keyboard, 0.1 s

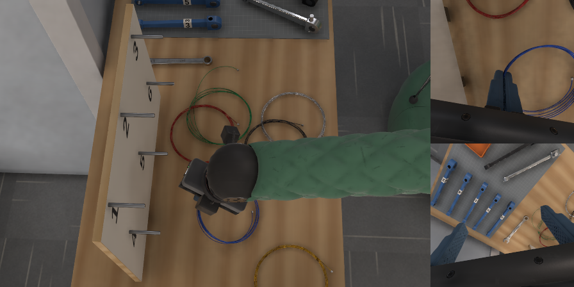R -11 721 795, 0 100 0, 72 0 -70, 110. L -73 944 314, -32 94 14, 87 34 -36, 1. Camera 996, -5 91 41, 100 5 0

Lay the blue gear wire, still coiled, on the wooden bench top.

R> r1 s1 L> a1 f9 x1
